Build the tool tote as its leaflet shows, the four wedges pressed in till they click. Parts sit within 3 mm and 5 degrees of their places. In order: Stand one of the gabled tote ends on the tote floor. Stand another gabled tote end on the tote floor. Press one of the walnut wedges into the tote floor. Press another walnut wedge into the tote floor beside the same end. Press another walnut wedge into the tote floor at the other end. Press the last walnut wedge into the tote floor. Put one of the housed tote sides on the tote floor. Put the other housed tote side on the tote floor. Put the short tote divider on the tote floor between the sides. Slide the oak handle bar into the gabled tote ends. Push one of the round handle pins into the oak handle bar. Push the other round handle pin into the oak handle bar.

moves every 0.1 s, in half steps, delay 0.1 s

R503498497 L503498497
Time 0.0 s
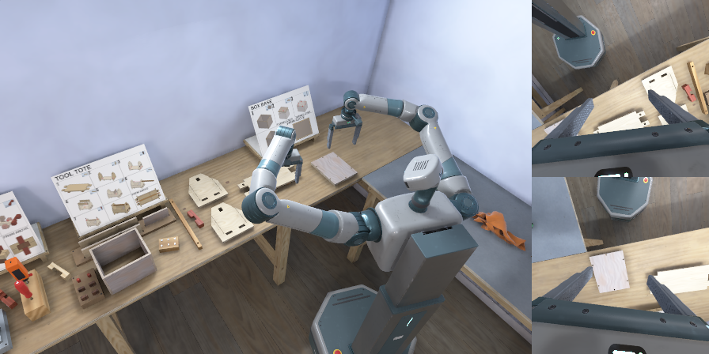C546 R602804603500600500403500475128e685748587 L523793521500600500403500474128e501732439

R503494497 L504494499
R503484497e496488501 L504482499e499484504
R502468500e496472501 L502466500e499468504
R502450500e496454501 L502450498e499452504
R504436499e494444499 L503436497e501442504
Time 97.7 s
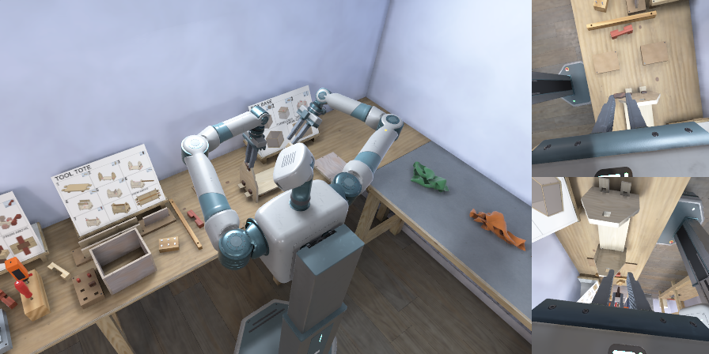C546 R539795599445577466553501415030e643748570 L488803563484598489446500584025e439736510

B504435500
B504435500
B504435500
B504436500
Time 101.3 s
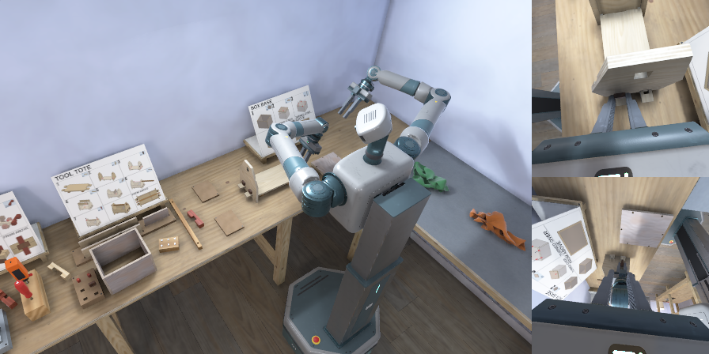C546 R608795654445577466553501415030e712748624 L552854613464591477447500585025e519766570

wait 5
L502496498
hold
hold
L497498497
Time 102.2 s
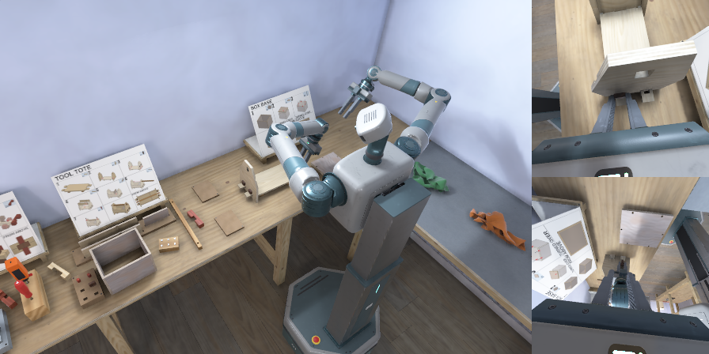C546 R608795654445576466553501415030e712748624 L552855613464591478447500585025e519766570

L495498495
L492498494
L492498494
L495502495
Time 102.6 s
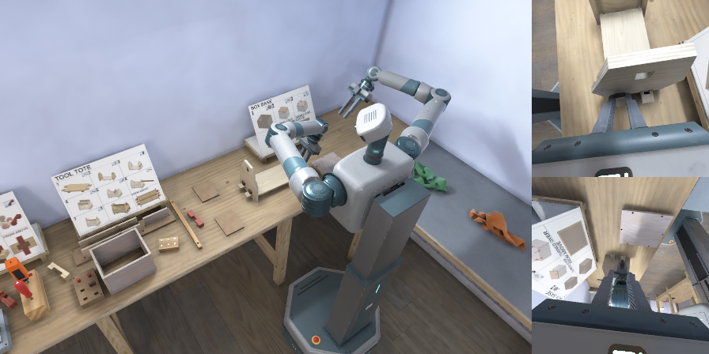C546 R608795654445576466553501415030e712748624 L551855613464591478447500585025e518766570

L497506495
L499508496
L499510496
L500508498
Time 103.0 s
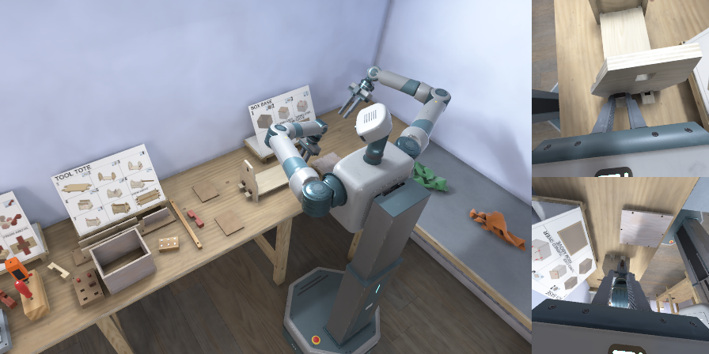C546 R608795654445576466553501415030e712748624 L551856612464591477447500585025e518767570

L499508496
hold
L499502496
hold
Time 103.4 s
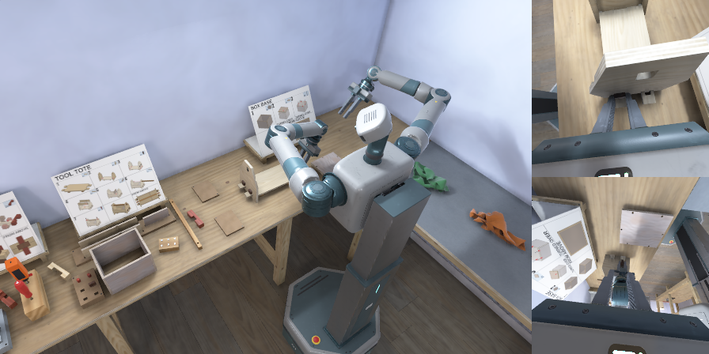C546 R608795654445577466553501415030e712748624 L551857612464591478447500585025e518768570

hold
L500506498
L500512498
L500516498e513510503
L499518496e511508502
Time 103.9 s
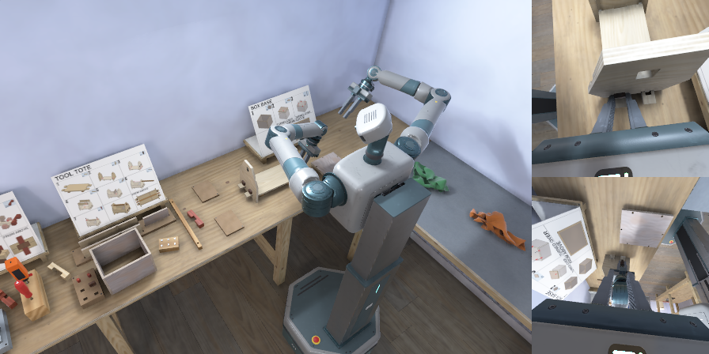C546 R608795654445577466553501415030e712748624 L551859612464591477447500585025e518769570

L499518496
L499518496
L500516498
L500514498
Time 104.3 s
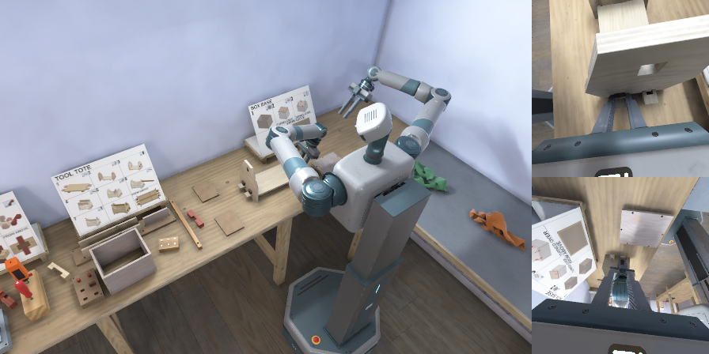C546 R608795654445576466553501415030e712748624 L551862612464591477447500585025e519770570

L502514498
L501516496
L499518496
L499514496
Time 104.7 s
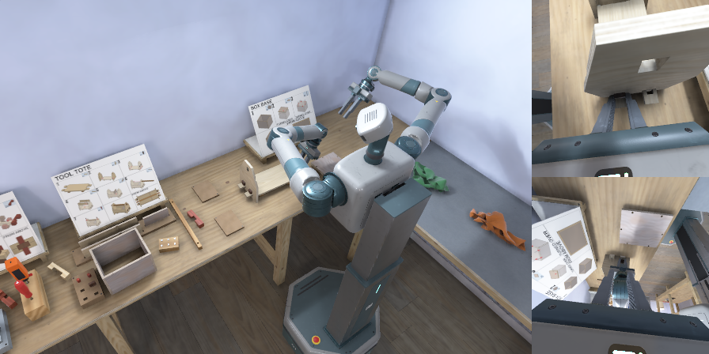C546 R608795653445577466553501415030e712748624 L551862612463590477447500585025e521771570

L499510496
L499502496
L499496496
L499490496
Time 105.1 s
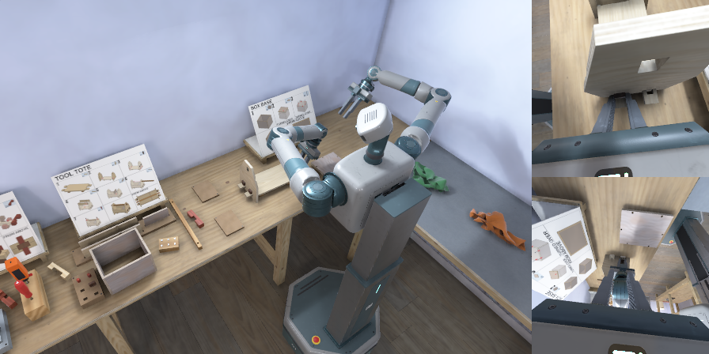C546 R608795654445577466553500415030e712748624 L551862612464590477447500585025e520771570

hold
hold
hold
hold
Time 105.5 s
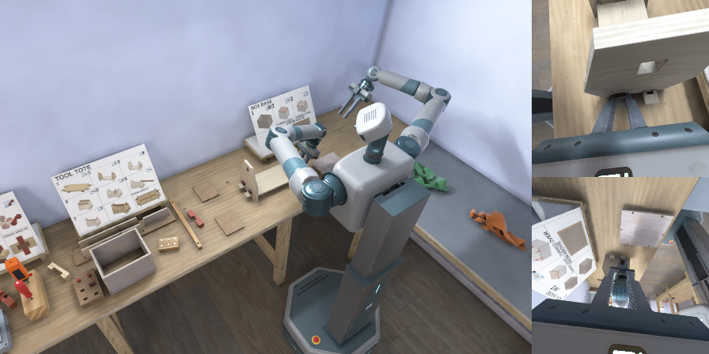C546 R608795654445576466553500415030e712748624 L551862612465591477447500585025e519771569

hold
L500494498
L500496498
L500498498
L500500498500500502510
L499500496500500502509
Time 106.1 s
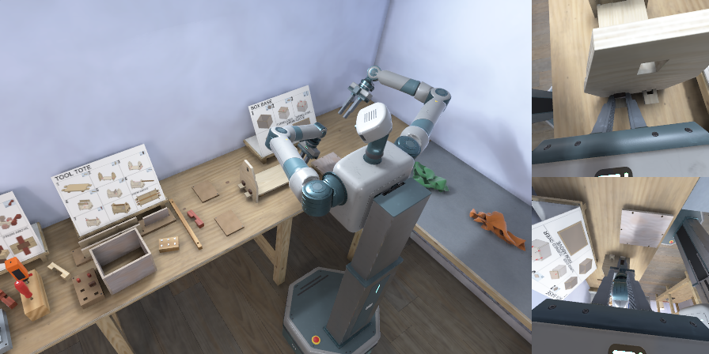C546 R608795654445576466553501415030e712748624 L551862612465591478447500585025e519770569

hold
hold
L504488499
L513466505
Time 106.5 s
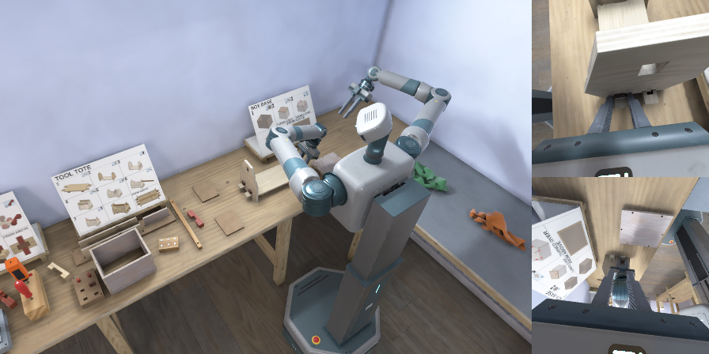C546 R608795654445576466553501415030e712748624 L551862612464591478447500585034e519771570

L521446510
L525434513
L523426513500502500497e523460511
L523414511500504500500e521448510
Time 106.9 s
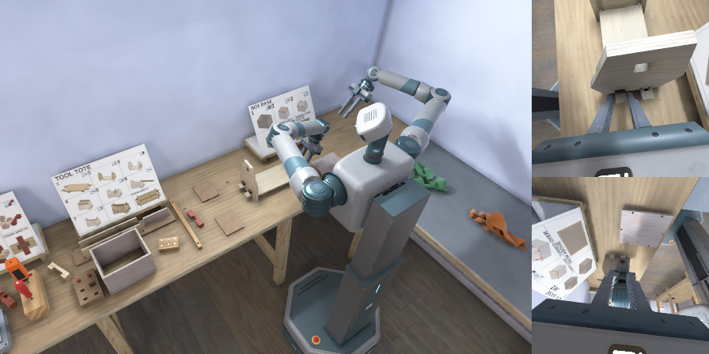C546 R608795654445576466553500415030e712748624 L554854614464591478447500585033e521767571

L516392509500508498500e510432506
Re493496504 L512368506499514496500e496418501
L500350498501520494500e480404492
L490342490501524494500e470398484
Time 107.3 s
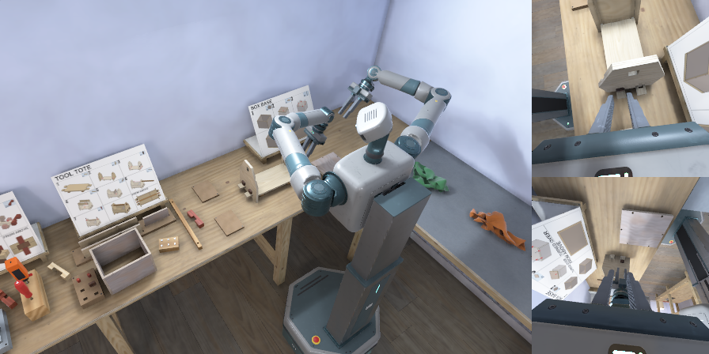C546 R608795654445576466553500415030e712748624 L557836616464591480451500587031e522756571

L465352473501528496500e452378470
L438376451499532496500e426386453
L407414427500536498500e396410438
L385452409498538498500e372444422
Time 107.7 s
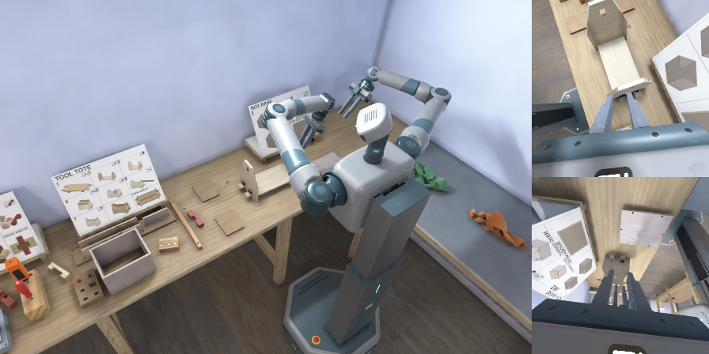C546 R608795654445576466553501415030e712747624 L549812611464592488469501595031e509733564

L373478400498538500500
L370492396498536500500
L370498396498536502500
L370500396498536502500
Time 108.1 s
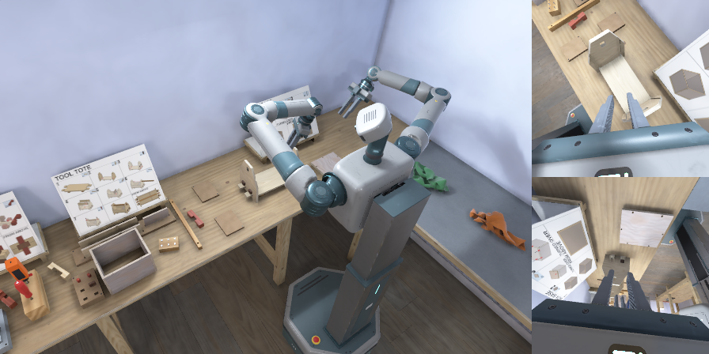C546 R607795654445576466553500415030e712747624 L528809595462592496490500600031e486728549

L370500396498536502500e380496376
L372500396500534500500e385498362
L372500396500534500500e390502349
L372500396500534502500e397508337
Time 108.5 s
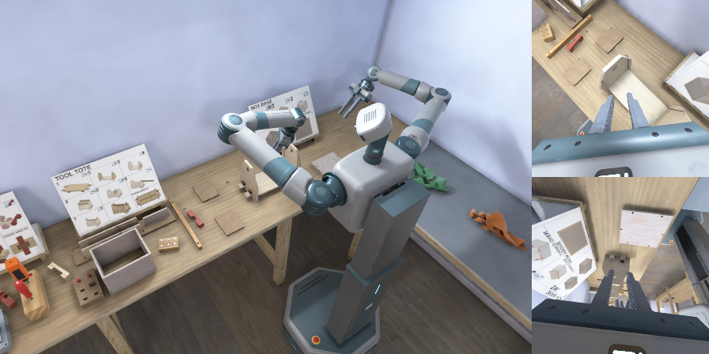C546 R608795654445576466553500415030e712747624 L509809581461592503508500600031e471728533

L372498398500536502500
L372498398498536502500
L374498397498536502500
L374498397500536502500
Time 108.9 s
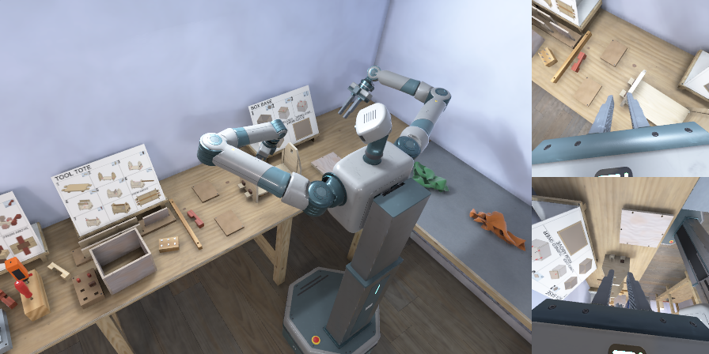C546 R608795654445576466553501415030e712747624 L485809562462592513531500595031e451731495

L374500397500536502500
L374498395500536502500
L374498397500536502500
L374498397500536502500
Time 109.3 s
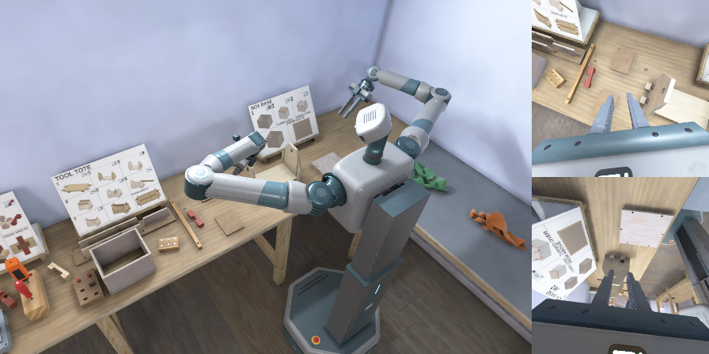C546 R608795653445576466553501415030e712747624 L467809548465591520548500588031e447737467

L374498397500536502500
L374498397500536502500
L375498399501536504500
L377498399501536504500
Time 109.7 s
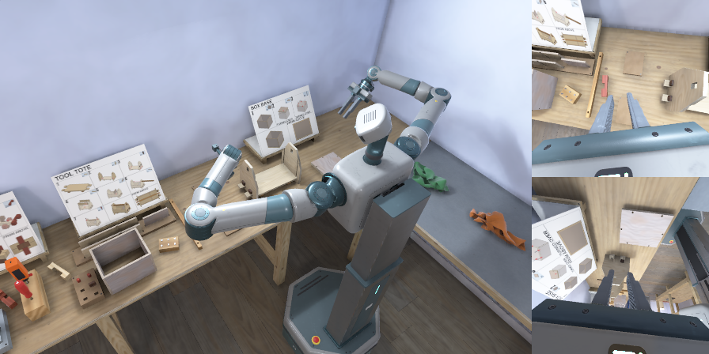C546 R608795653445576466553501415030e712747624 L446808531469591527565499576031e451748433

L377498399501536504500
L376498397501536504500
L397498415500530502500
L436498445500520502500
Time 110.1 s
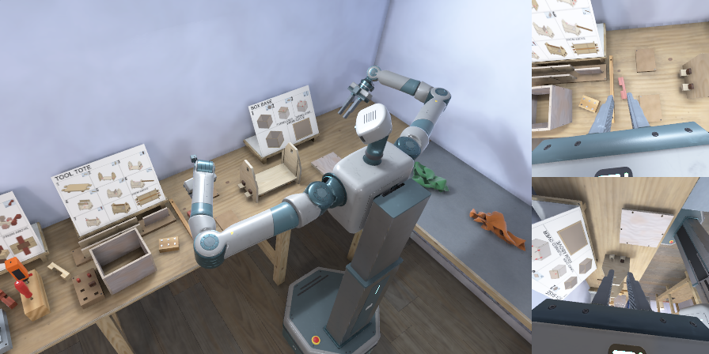C546 R607795653445577466553501415030e712747624 L426809515474591533579500561031e461756412

hold
hold
hold
hold
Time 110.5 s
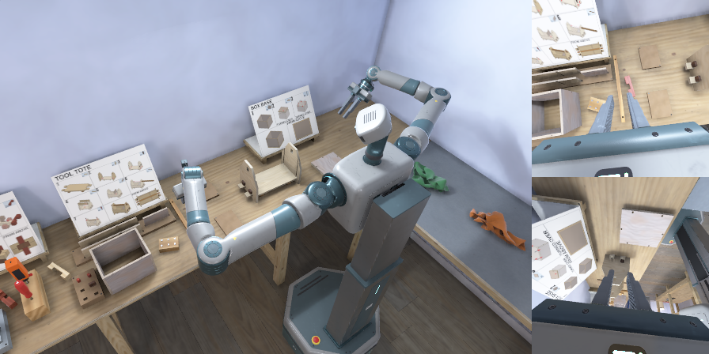C546 R607795653445577466553500415030e712747624 L420809510476591535583500556031e464758407

L502498498
hold
hold
hold
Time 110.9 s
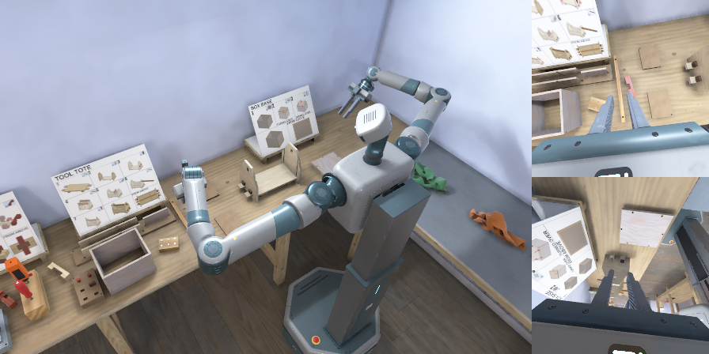C546 R607795653445577466553501415030e712747624 L420809510476591535583500556031e464758407

L504498499
hold
hold
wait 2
B500504500
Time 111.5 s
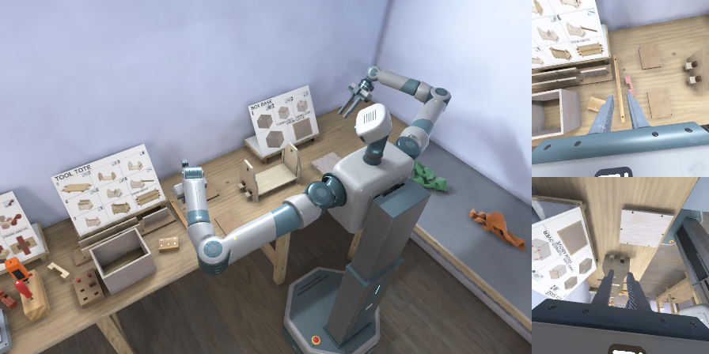C546 R607795653445577466553501415030e712747624 L420809510476591535583500556031e464758407

B499512500
B498522500
B498531500
B497539500
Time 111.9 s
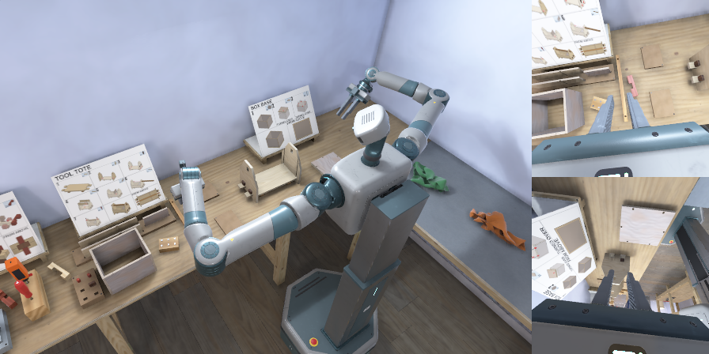C546 R602795649445576466553500415030e706747619 L415808506476591535583501556031e458758402

B497547500
B496554500
B496560500
B495564500
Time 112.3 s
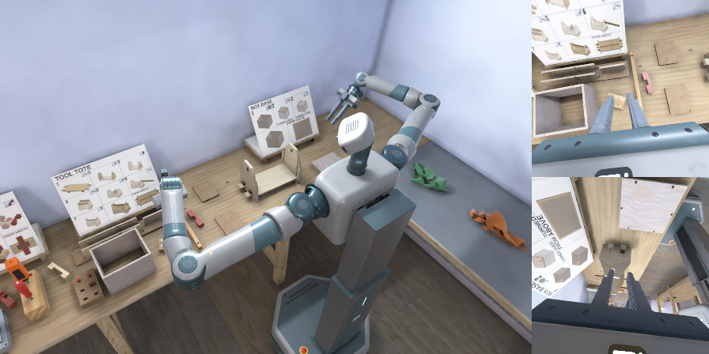C546 R587795637445576466553501415030e694747610 L400808494476591535583500556031e446758393

B495568501
B494572501
B494574500
B495574500
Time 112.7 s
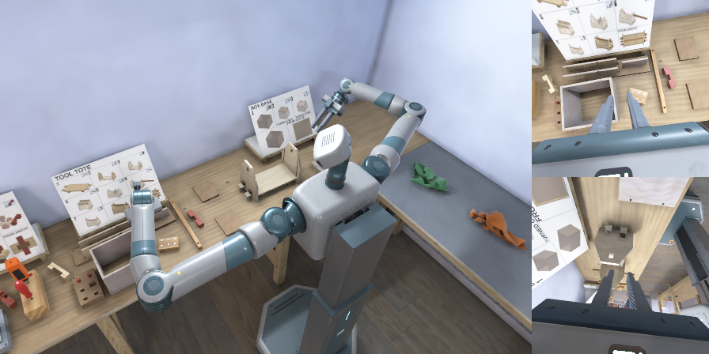C546 R562795617445577466553500415030e666747587 L375808474476591535583500556031e419758370

B495573500
B495572500
L502498502 B495569500
B495565501
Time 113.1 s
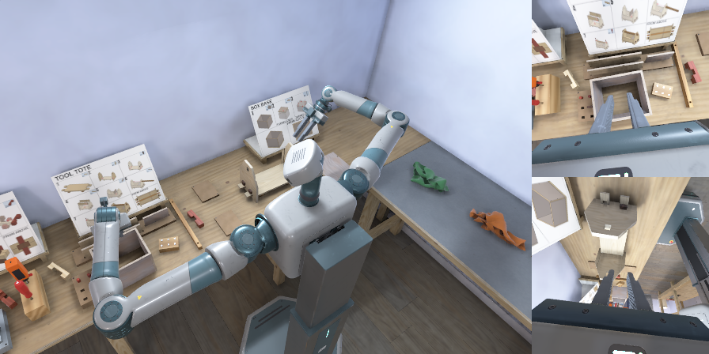C546 R541795600445577466553500415030e649747573 L354809457476591535583500556031e401758356

B495560501
B496554500
B497546500
B497539500
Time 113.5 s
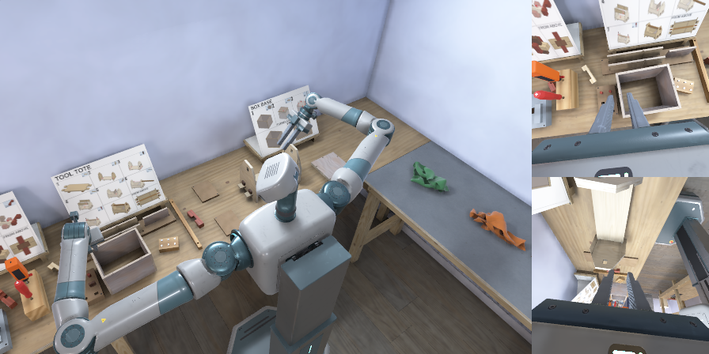C546 R522794584446577466553501415030e629747558 L335809441476591535583500556031e381758340

B498531500
B499522500
B499512500
hold
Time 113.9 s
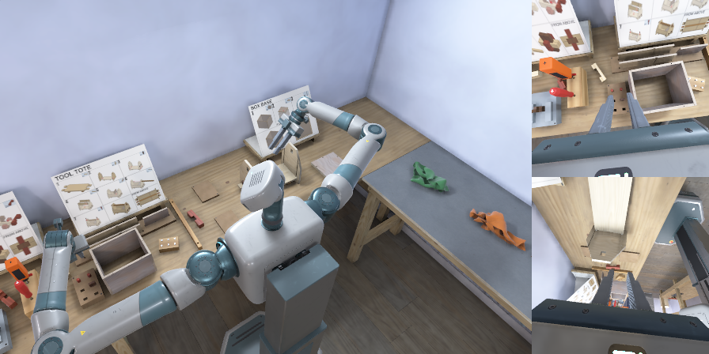C546 R513795577446577466553501415030e618747549 L326809434476591535583500556031e371758332

hold
hold
hold
hold
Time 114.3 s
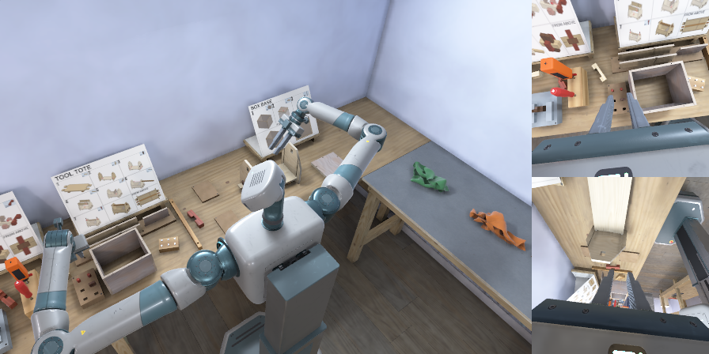C546 R514795578445576466553500415030e618747548 L327808434476591535583500556031e370758331

hold
hold
hold
hold
